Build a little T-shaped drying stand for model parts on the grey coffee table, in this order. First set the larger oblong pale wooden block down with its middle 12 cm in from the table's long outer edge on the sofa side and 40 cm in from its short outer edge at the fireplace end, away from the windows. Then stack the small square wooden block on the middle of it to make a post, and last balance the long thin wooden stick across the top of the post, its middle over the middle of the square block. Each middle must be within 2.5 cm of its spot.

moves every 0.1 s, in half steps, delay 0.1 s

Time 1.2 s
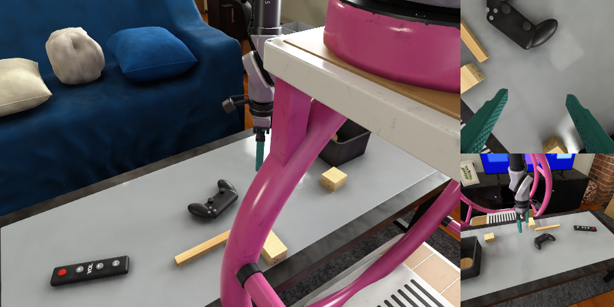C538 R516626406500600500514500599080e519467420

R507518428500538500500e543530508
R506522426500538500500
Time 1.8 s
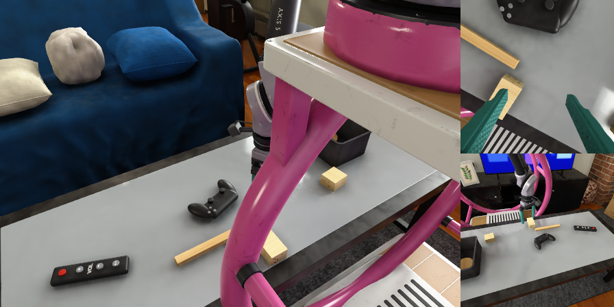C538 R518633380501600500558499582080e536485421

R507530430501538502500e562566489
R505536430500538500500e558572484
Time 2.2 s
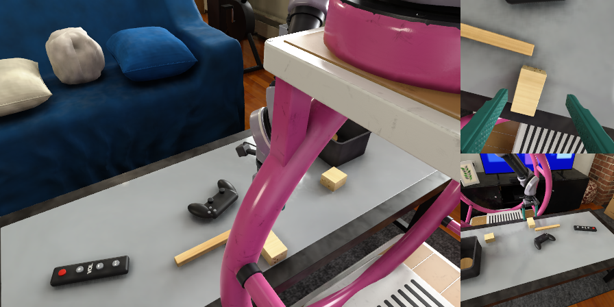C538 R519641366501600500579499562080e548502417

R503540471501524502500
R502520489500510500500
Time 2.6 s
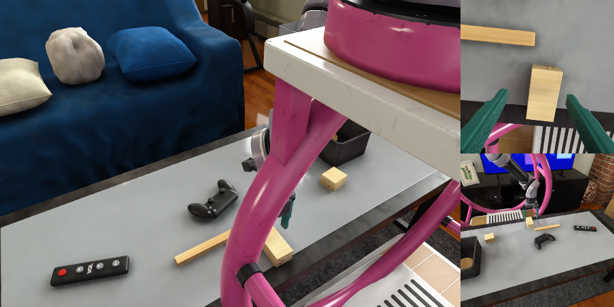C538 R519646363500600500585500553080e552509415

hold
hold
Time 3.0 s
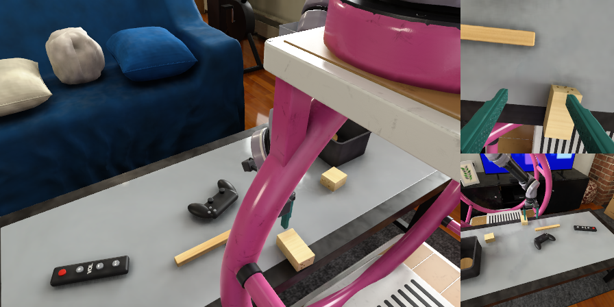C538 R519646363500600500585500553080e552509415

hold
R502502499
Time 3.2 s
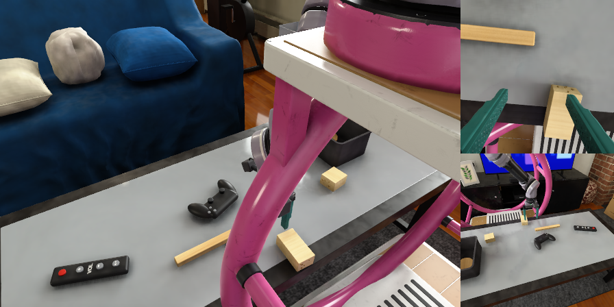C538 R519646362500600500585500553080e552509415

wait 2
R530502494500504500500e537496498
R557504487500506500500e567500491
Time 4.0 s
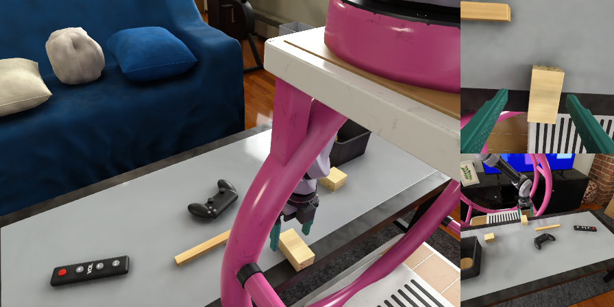C538 R533648359500600500588500548080e567511411

R504544499e499526490
R502532499e495516493
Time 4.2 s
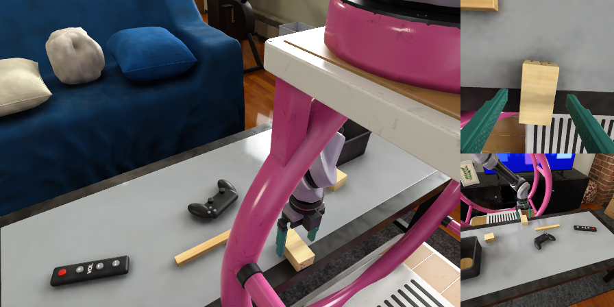C538 R535655359500600500588500547080e568517408

R502518499e497506499
Re501498502
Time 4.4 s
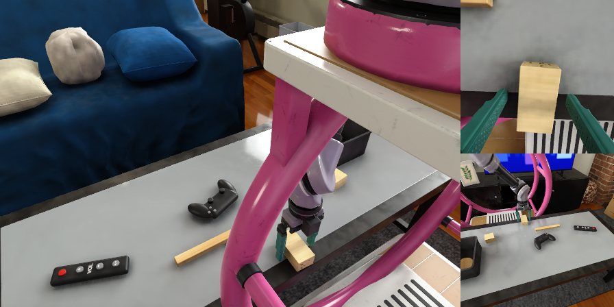C538 R535658359500600500588500547080e568518408

R500502500
hold
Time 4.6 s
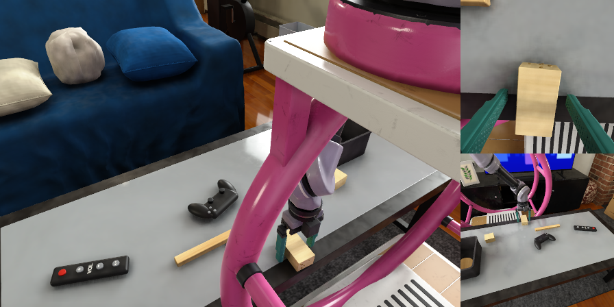C538 R535658359500600500588500547080e568518408

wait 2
R502502499500500500460
R502502499500500500460
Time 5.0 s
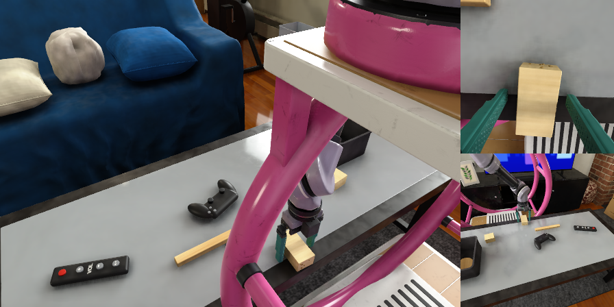C538 R535658359500600500588500547080e568518408

R500500500500500500460
R500500500500500500460
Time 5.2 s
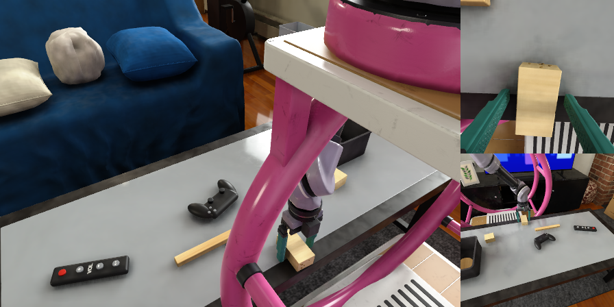C538 R535658359500600500588500547059e568518408

R500502500500500500460
R502502499500500500490
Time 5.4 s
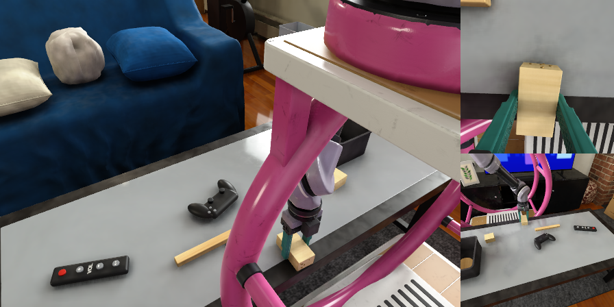C538 R535658359500600500588500547046e568518408

R502502499500500500490
R502502499500500500490
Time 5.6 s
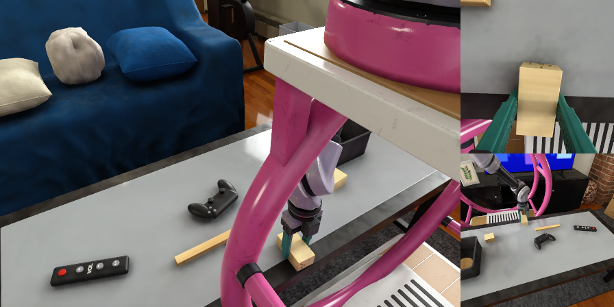C538 R535658359500600500588500547046e568518408

hold
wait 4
R500472500
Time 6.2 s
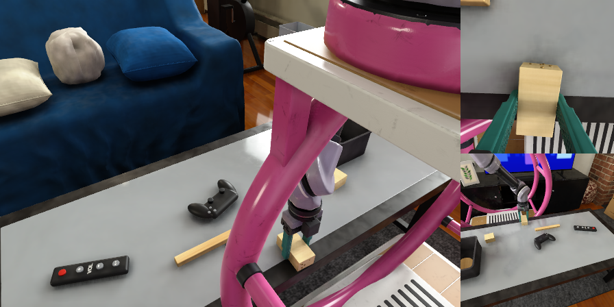C538 R535658359500600500588500547046e568518408

R498442501e509450520
R492416503500492500500e502428529
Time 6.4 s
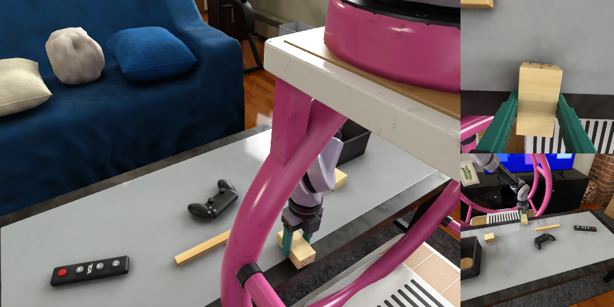C538 R535652359500600500588500547046e568513410

R483402506500484500500e481414536
R464402513500480500500e447406542
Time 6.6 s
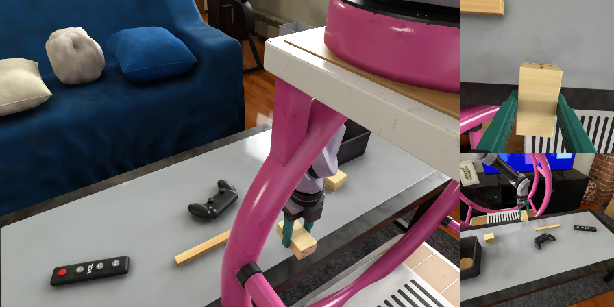C538 R534644360500600500586500551046e568510411

R445410519500476500500e419406541
R429424527500474500500e396408536
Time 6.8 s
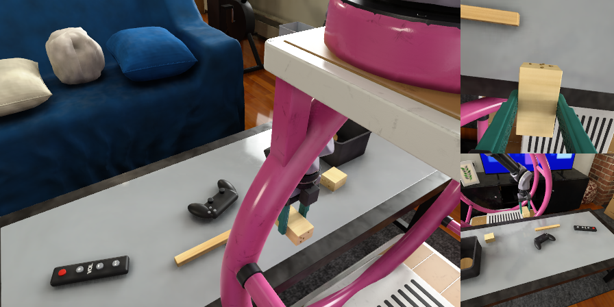C538 R530633361500600500582500557046e564500416

R416440532500474500500e382412526
R404456536500474500500e372418515
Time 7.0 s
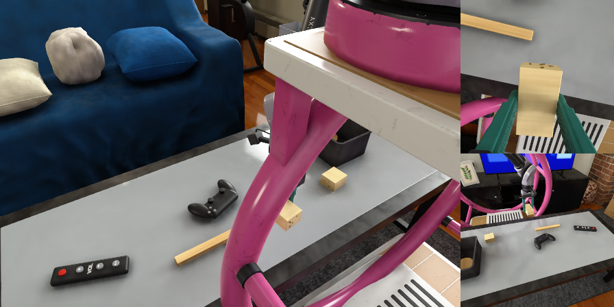C538 R521625365500600500576500565046e553491420

R401466537500472500500e370422503
R399478539500474500500e370428492
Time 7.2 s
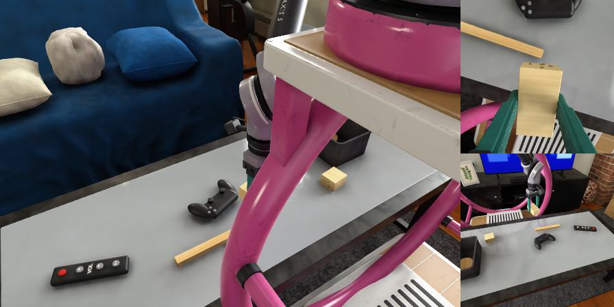C538 R511621369500600500569500572046e539483421

R397486540500474500500e373434483
R396494541500474500500e374440472
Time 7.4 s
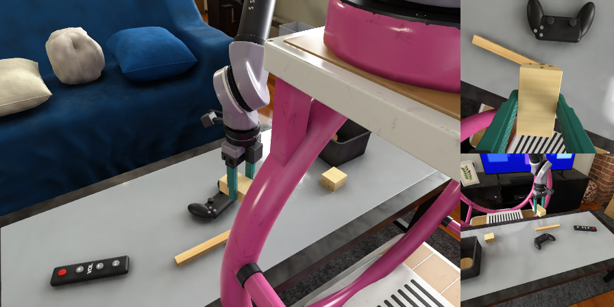C538 R497618374500600500560500580046e519473420

R395498539500474500500e374444461
R395500539500474500500e375448453
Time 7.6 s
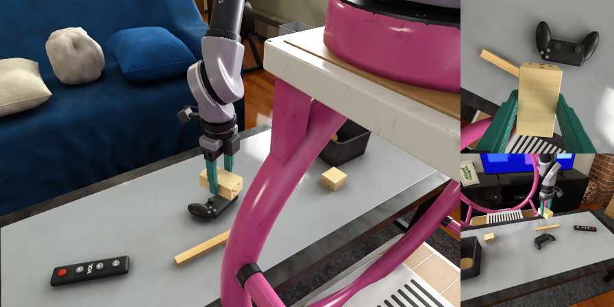C538 R486618378500600500551500586046e505468416

R397500540500474500500
R397500540500474500500
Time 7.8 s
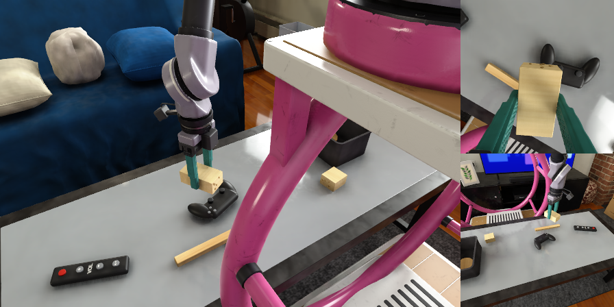C538 R477618381500600500545500589046e498466413

R399500539500474500500
R403500538500476500500
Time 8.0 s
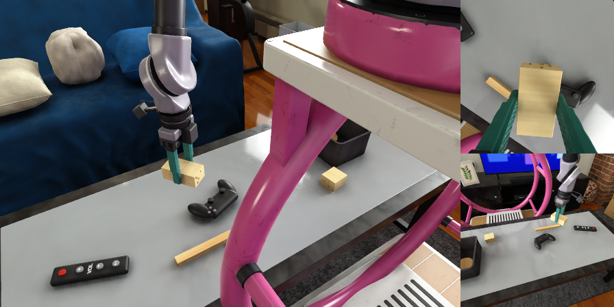C538 R463618387501600500534500594046e476460400

R404500536501476502500
R402500536501476502500
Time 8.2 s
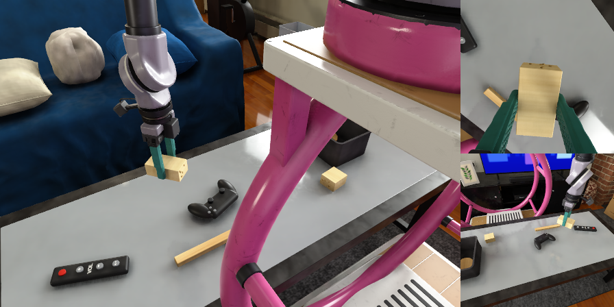C538 R453618391500600500525500597046e461459386

R399500539501476502500e394520361
R395498539502474499500e428532390
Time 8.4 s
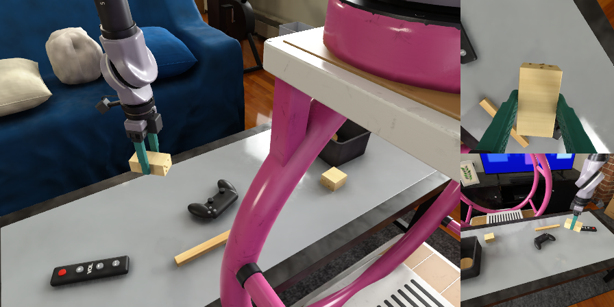C538 R445618394500600500518500598046e454460378

R399498538502474499500e453538421
R412500533500478500500
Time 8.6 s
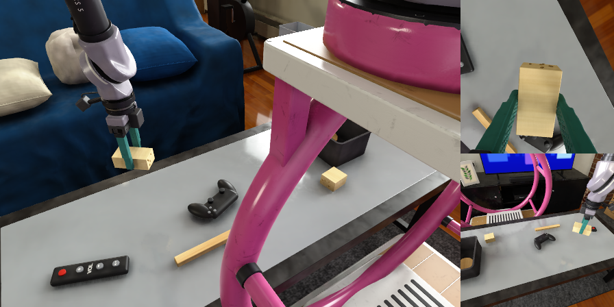C538 R433618398500600500508500600046e446464365

R429502527501482502500
R455500518501488502500
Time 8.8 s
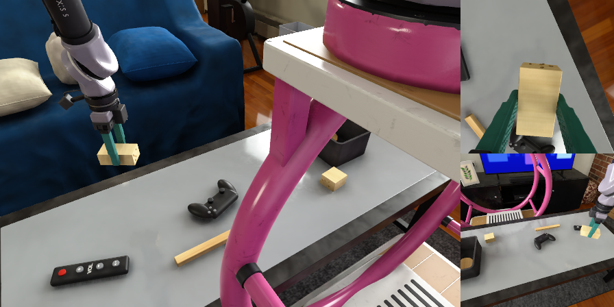C538 R424618402500600500501500600046e443469359

hold
hold
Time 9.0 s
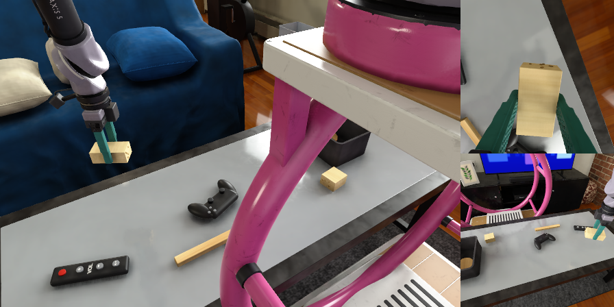C538 R420618403500600500497500600046e442472357

hold
R502502499
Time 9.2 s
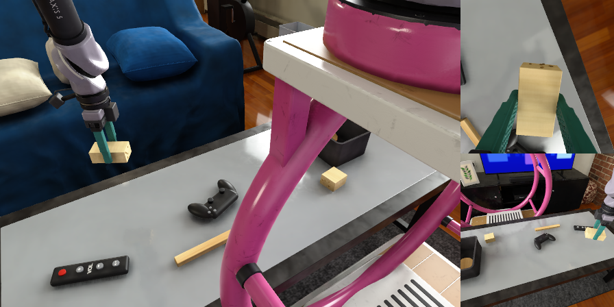C538 R420618403500600500497500600046e442472358

R505508502500496500500
R513530508500486500500
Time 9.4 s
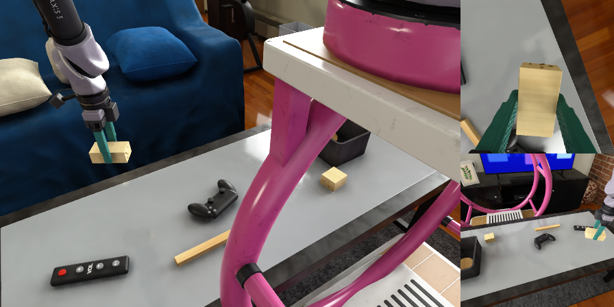C538 R420618403500600500496500600046e442473358

R522554514500478500500
R524574515500470500500
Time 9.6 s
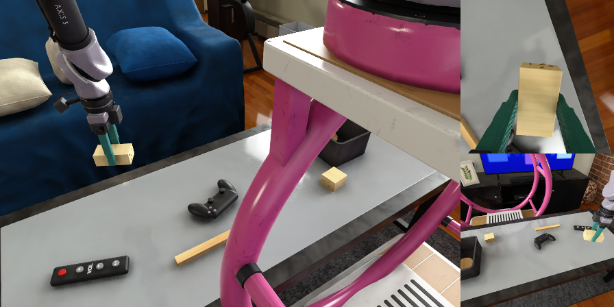C538 R422624405500600500488500599046e444477361

R526584514501464502500
R521590512501462502500
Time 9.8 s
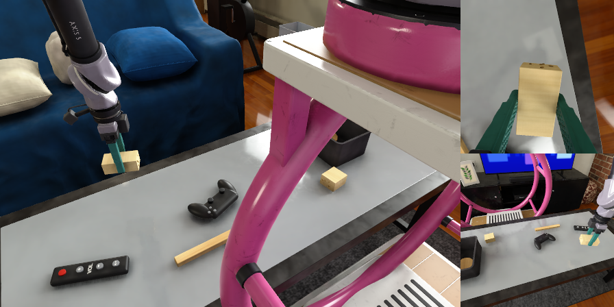C538 R425633406500600500475500597046e447485365

R516588509501464502500
R510586505501466502500e525582504
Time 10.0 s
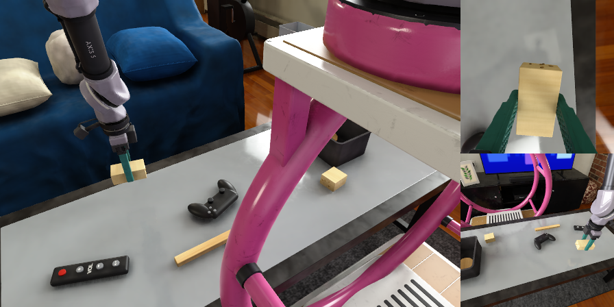C538 R426640407500600499465501594046e448490366

R508578504503470501500e523578498
R503560501503480501500
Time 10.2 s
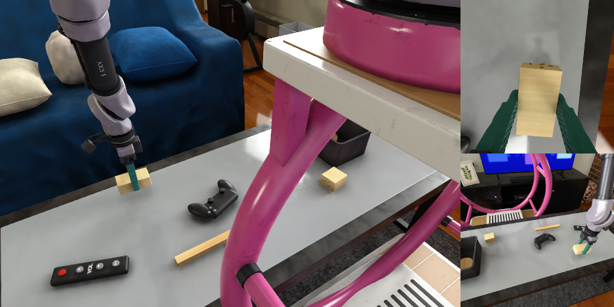C538 R427649408500600500453501588046e451500367

R501542502501490502500
R500526500
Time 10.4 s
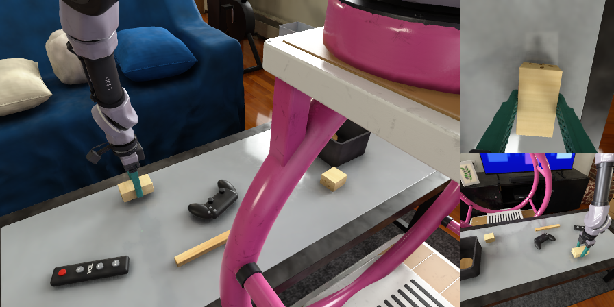C538 R427656408500600500448500585046e455510367

R500516500
hold
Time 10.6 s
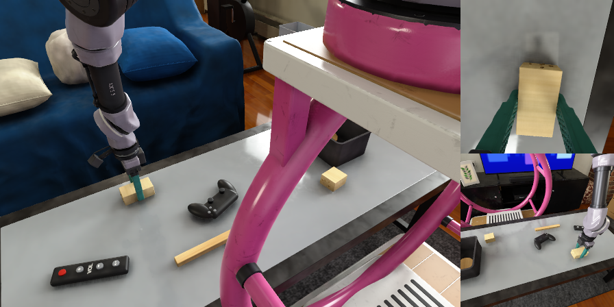C538 R427658408500600500447500585046e456512367

R502502499
hold
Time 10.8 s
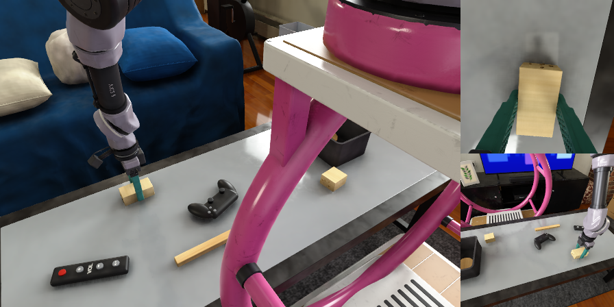C538 R427658408500600500447500585046e456512367

hold
R502502499500500500534
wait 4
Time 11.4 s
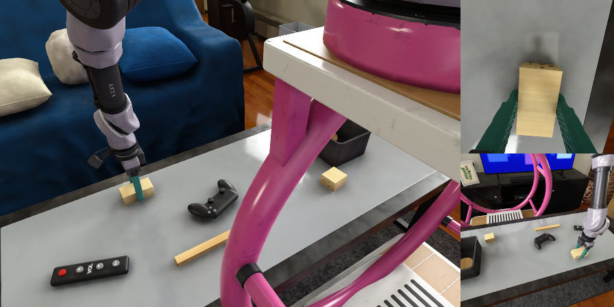C538 R427658408500600500447500585051e456512367

hold
hold
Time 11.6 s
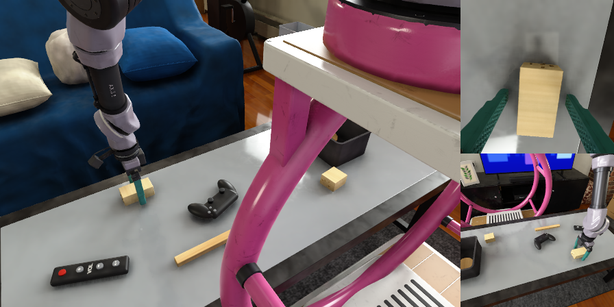C538 R427658408500600500447500585080e456512367

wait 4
R500500500
hold
hold
R501466502
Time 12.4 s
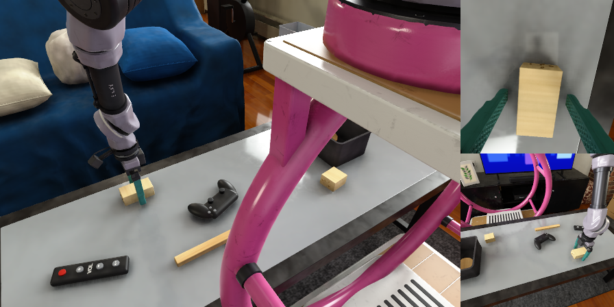C538 R427658408500600500447500585080e456512367

R505434502
R531424504
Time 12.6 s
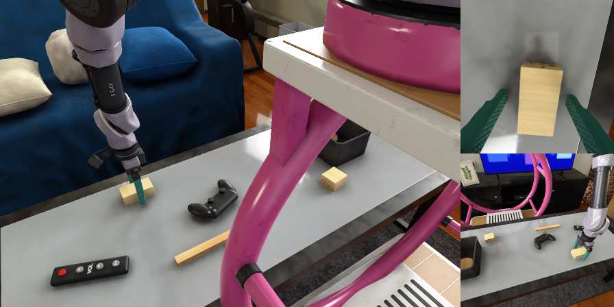C538 R427653408500600500447499585080e453503368

R567438504
R592462508499498498500
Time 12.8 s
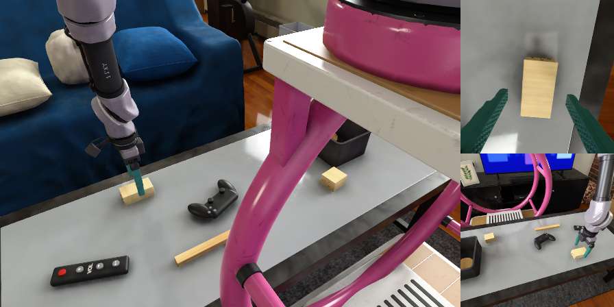C538 R432646409500600500447499585080e454493374

R604486508499496498500
R613500507
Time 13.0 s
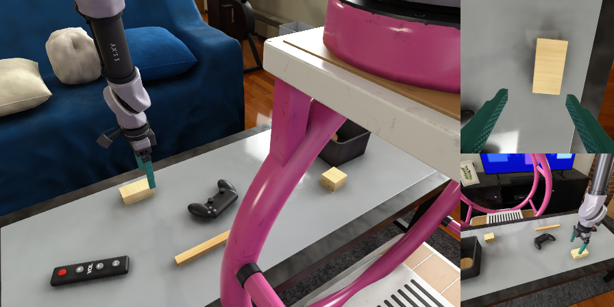C538 R442642409500600500446500584080e458488382

R611500510500498500500
R611500510500496500500
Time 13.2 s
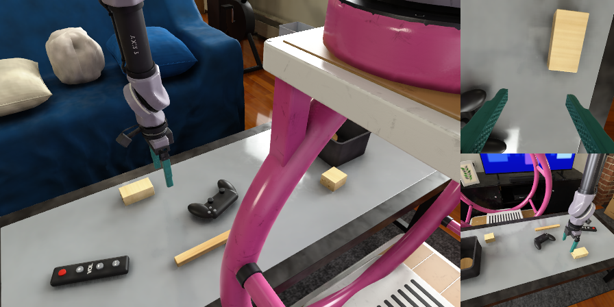C538 R451642410500600500446500584080e462486386

R611500510
R611500510498498501500
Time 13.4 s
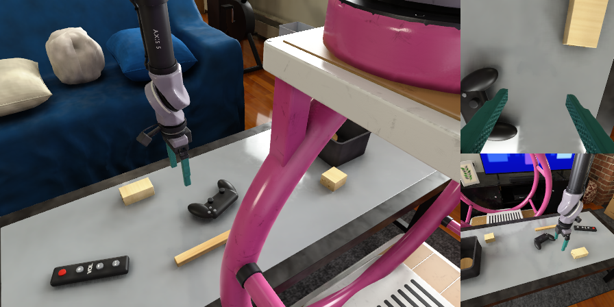C538 R463642411500600501445500583080e471484395

R613502509498498501500
R613502509500496500500
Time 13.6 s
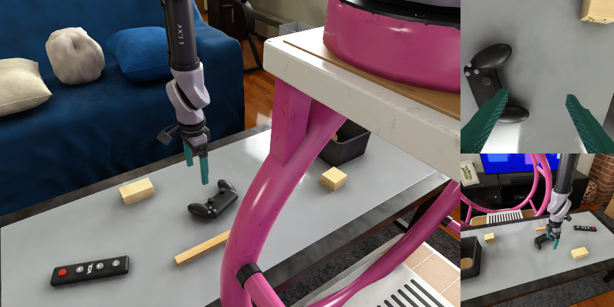C538 R475642412500600500444500583080e481483403

R611502508
R611500508500498500500e609492546
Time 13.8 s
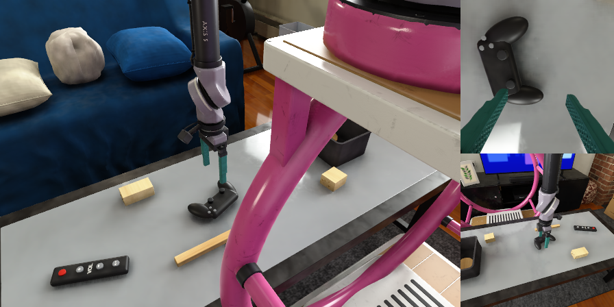C538 R487642413500600500443500582080e492483410

R611502508500498500500
R613502509500498500500
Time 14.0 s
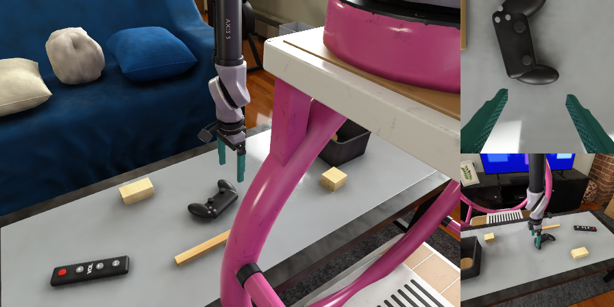C538 R499642414500600500442500582080e504483415

R613502509500496500500
R611500510
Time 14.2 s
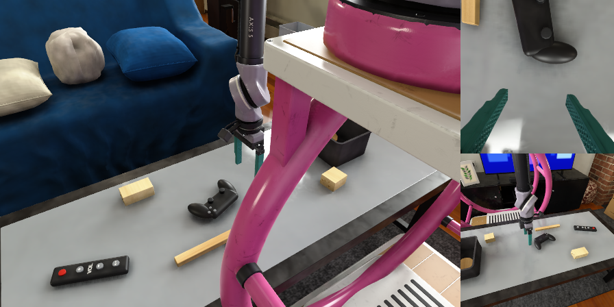C538 R514642416500600500441500581080e522483420

R611500508500498500500
R611502508500498500500
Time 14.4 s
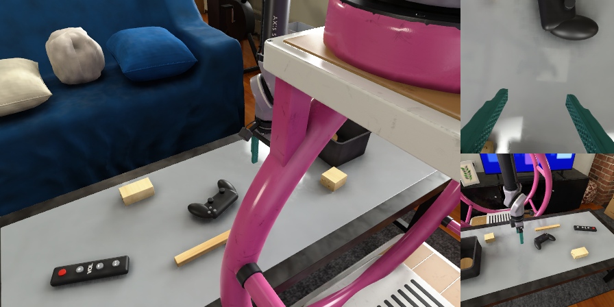C538 R526642417500600500440500580080e533483421

R611502510500498500500
R611502510500498500500
